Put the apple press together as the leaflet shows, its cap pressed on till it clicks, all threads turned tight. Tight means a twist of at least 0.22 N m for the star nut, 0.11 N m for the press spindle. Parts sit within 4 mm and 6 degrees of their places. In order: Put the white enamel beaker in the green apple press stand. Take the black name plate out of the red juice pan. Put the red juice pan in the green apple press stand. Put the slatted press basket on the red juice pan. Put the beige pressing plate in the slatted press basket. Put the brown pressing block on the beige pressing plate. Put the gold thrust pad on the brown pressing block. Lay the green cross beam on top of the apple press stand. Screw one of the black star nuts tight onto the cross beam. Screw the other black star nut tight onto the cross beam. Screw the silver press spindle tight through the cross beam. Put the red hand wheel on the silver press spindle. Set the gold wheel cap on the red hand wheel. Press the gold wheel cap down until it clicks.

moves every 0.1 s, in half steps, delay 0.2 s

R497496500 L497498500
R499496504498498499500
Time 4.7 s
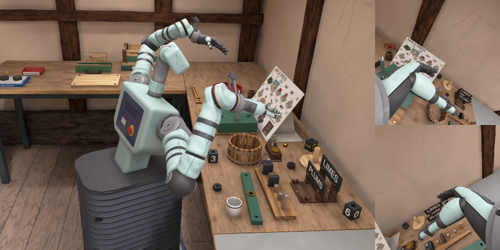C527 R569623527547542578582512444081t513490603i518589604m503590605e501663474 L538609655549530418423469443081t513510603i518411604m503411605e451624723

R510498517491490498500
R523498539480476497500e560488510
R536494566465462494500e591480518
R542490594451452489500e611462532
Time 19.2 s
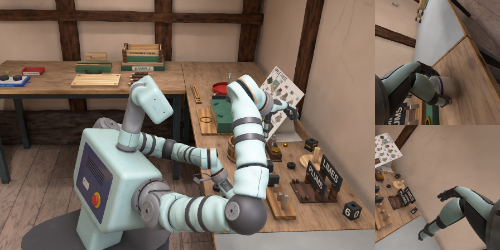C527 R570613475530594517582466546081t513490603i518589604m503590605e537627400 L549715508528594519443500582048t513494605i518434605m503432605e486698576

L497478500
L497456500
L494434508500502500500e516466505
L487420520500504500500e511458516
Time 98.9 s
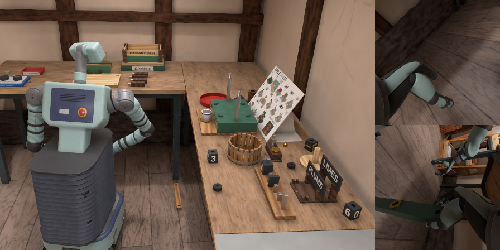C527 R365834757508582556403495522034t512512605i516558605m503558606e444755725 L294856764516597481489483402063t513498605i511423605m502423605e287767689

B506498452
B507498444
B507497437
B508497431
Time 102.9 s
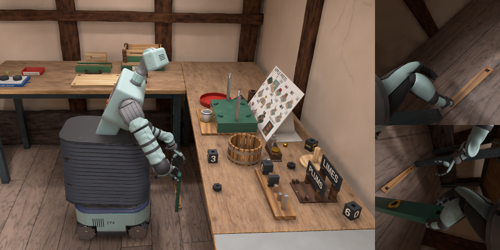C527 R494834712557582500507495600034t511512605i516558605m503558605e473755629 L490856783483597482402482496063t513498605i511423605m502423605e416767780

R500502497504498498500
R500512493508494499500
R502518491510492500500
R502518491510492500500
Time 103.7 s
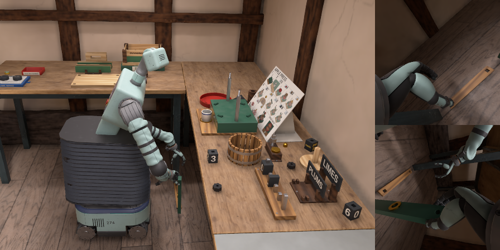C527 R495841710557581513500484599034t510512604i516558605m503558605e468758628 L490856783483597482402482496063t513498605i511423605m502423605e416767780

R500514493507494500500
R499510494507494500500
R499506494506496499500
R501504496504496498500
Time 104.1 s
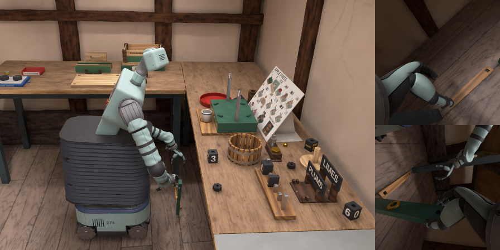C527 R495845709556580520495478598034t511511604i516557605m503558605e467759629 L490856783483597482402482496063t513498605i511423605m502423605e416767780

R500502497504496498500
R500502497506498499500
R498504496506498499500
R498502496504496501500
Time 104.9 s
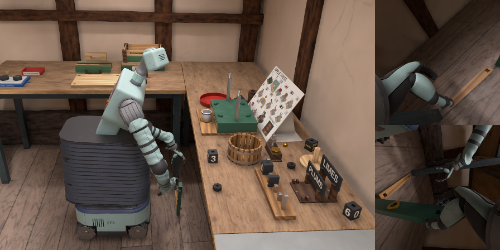C527 R495849707555579527491473596034t511511604i516557605m503558605e469759633 L490856783483597482402482496063t513498605i511423605m502423605e416767780

R499494502
R498496509
R499498514
R500498517
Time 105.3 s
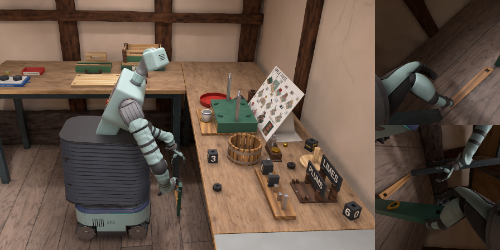C527 R495849708555579527491473596034t511511605i516557605m503558605e469759633 L490856783483597482402482496063t513498605i511423605m502423605e416767780

R498496519
R497496520503500500500
R497496518506500499500
R497494518506500499500
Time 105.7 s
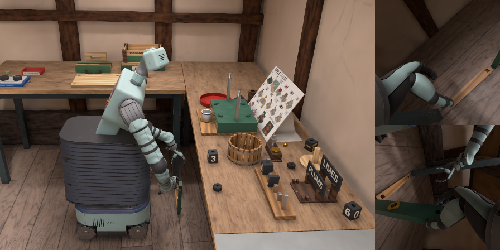C527 R495851712556578528491473596034t511511605i516557605m503558605e469760638 L490856783483597482402482496063t513498605i511423605m502423605e416767780

R497492518504502501500
R496492519t505535490
R496494519503500500500
R496494519
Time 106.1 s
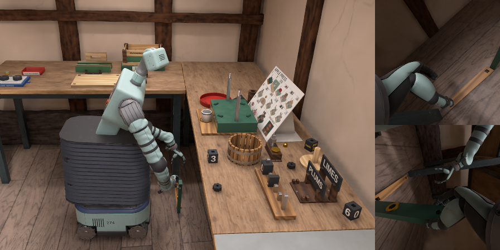C527 R495851717555578529492470595034t509511604i516557605m503559605e468761642 L490856783483597482402482496063t513498605i511423605m502423605e416767780

R496492519t507535490
R497492518
R497492520
R497492520
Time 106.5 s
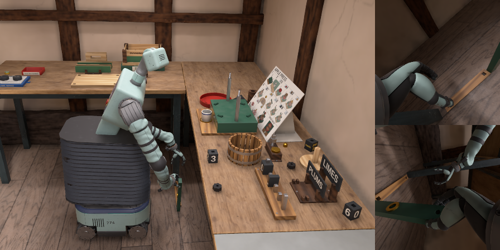C527 R494851721555578530491470595034t511511604i516557605m503559606e467762646 L490856783483597482402482496063t513498605i511423605m502423605e416767780

R496492519
R497492518
R496492515
R496492515
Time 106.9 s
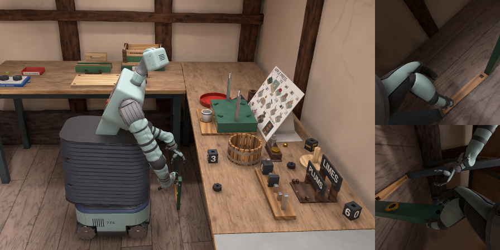C527 R494851725556578530491470595034t511511604i516557605m503559605e466762649 L490856783483597482402482496063t513498605i511423605m502423605e416767780

R496494512
R497494510t507535490m500488495
R497492510
R497492510
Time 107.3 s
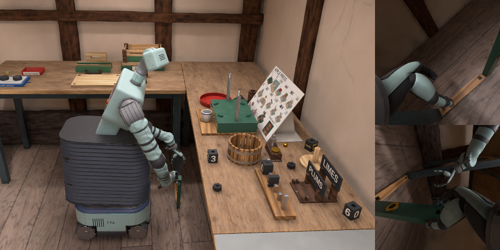C527 R494851728555578530491470595034t511511604i516557605m503559605e466762652 L490856783483597482402482496063t513498605i511423605m502423605e416767780

R498492509
R498492509
R497492510
R494492511
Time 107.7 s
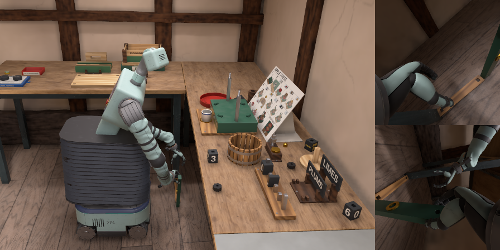C527 R494851730555578529491470595034t512511605i516557605m502558605e465762655 L490856783483597482402482496063t513498605i511423605m502423605e416767780

R496492509
hold
hold
hold
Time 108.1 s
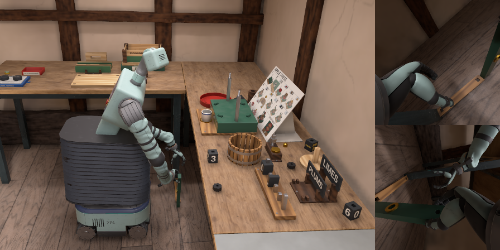C527 R493851732556578529491471595034t511511604i516557605m503558605e465762656 L490856783483597482402482496063t513498605i511423605m502423605e416767780

hold
R497492500506500499500
R497492498508500499500
R497492498510500500500
R498492496510500500500t509535490
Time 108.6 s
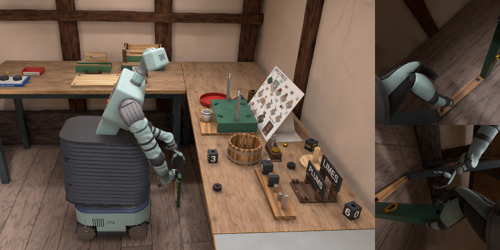C527 R493851732556577531491469595034t510511604i516557605m503559606e464762657 L490856783483597482402482496063t513498605i511423605m502423605e416767780

R498492496510500500500
hold
R495492496507500500500
R496492495510500500500
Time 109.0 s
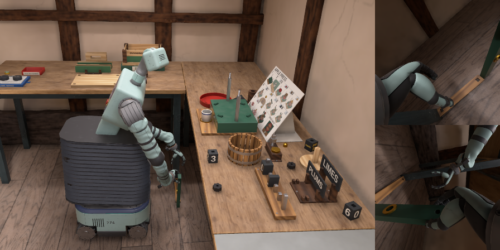C527 R493851732556576534491465593034t511511604i516557605m503559606e464762658 L490856783483597482402482496063t513498605i511423605m502423605e416767780

R498494493510500500500
R498494493510500500500
R498494493510502500500
R496494495510502500500
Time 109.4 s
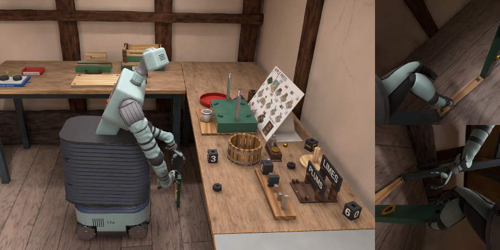C527 R493851731555575537491461592035t510511604i516557605m503559606e463763659 L490856783483597482402482496063t513498605i511423605m502423605e416767780

hold
R497492498t511535490
hold
hold
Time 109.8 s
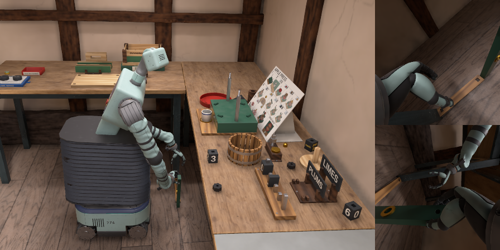C527 R493852730556574539492459591035t509511604i516557605m503560606e461763660 L490856783483597482402482496063t513498605i511423605m502423605e416767780

R498486499
R500480500t512535490
R499478502
R497478500
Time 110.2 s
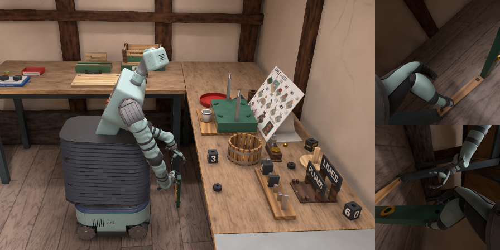C527 R493851730556574538492459591035t511511604i516557605m503559606e462763659 L490856783483597482402482496063t513498605i511423605m502423605e416767780

R497478500
R499476502
R499476502
R496478502
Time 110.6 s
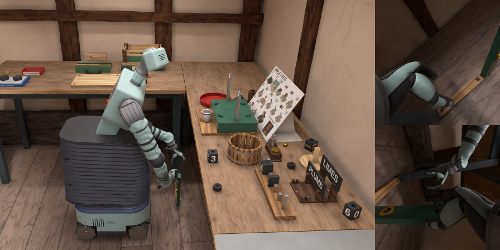C527 R493848731556574538492459591035t512511605i516557605m503559606e465762653 L490856783483597482402482496063t513498605i511423605m502423605e416767780

R497478500
R499476502
R499478502
R497480500
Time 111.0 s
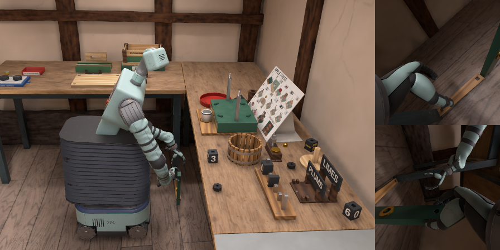C527 R493845731555574538492459591035t512511605i516557605m503559606e466762650 L490856783483597482402482496063t513498605i511423605m502423605e416767780

R497484500
hold
hold
R499482502
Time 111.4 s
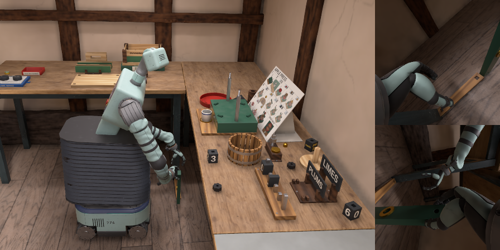C527 R493843731555574538492459591035t512511605i516557605m503559606e467762648 L490856783483597482402482496063t513498605i511423605m502423605e416767780

R498474503
R496472505
R498470503
R496470505
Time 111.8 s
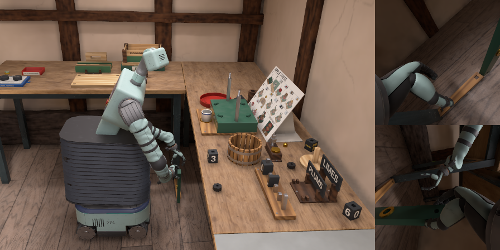C527 R493840732555574538492459591035t512511605i516557605m503559606e467761646 L490856783483597482402482496063t513498605i511423605m502423605e416767780

R498470506
R498472506
R497470508
R495470506
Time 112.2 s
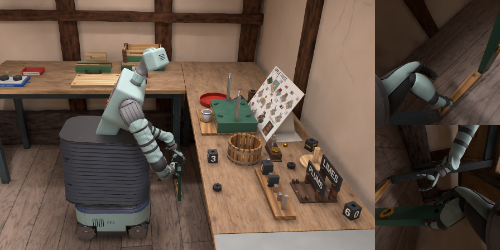C527 R493835733556574538492459591035t512511605i516557605m503559606e468761642 L490856783483597482402482496063t513498605i511423605m502423605e416767780

R496472505
R498472506
R497472508
R497470508
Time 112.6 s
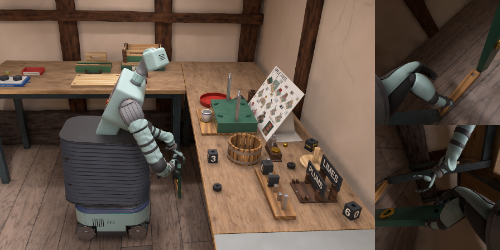C527 R493831734555574538492459591035t512511605i516558605m503559606e468761640 L490856783483597482402482496063t513498605i511423605m502423605e416767780

R497470508
R497472508
R498472509
R497470510
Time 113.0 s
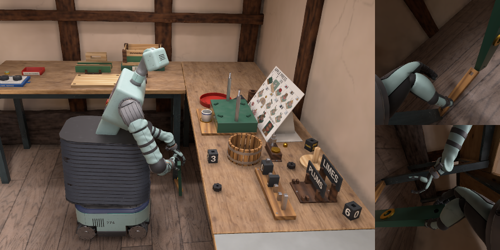C527 R492827736555574538492459591035t512511605i516558605m503559606e468760638 L490856783483597482402482496063t513498605i511423605m502423605e416767780

R496470509
R496470509
R496472509
R496472509
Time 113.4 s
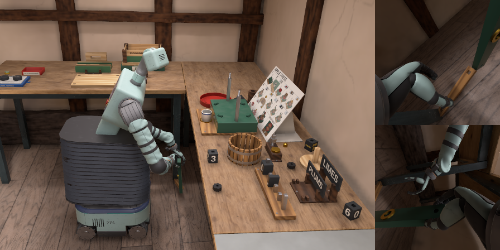C527 R492822738556574538492459591035t513511605i516558605m503559606e468760637 L490856783483597482402482496063t513498605i511423605m502423605e416767780

R497472510t505536490
R498472509t501536489i501478491
R497474508t499536490
R498482503
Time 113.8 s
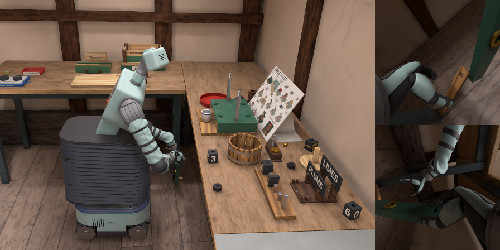C527 R492818740555574539492458590034t519511605i517558605m502557605e470759637 L490856783483597482402482496063t513498605i511423605m502423605e416767780

Rt499536490i499479492
R497492500
hold
Ri498481493
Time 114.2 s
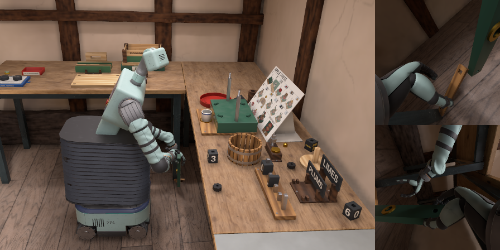C527 R492816741555573539492458590035t514510605i520557605m503558605e470759638 L490856783483597482402482496063t513498605i511423605m502423605e416767780

hold
hold
hold
Rm500487494
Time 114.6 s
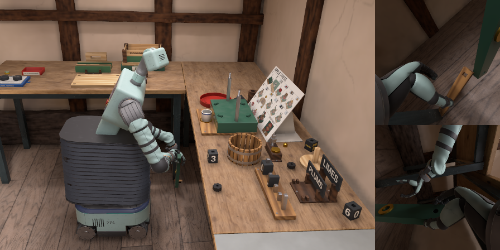C527 R492816741555573539492458590035t513510605i520557605m503559605e470759638 L490856783483597482402482496063t513498605i511423605m502423605e416767780

hold
hold
hold
hold
